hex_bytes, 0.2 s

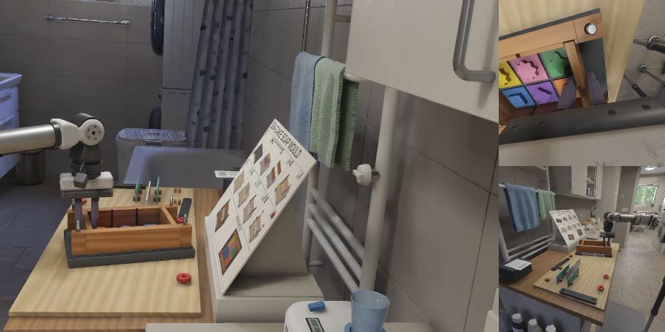R -339 478 1206, 1 100 0, -93 1 -36, 20. Camera 552, 2 25 97, 100 -7 0

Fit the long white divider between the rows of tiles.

7F77FB712800800800D08
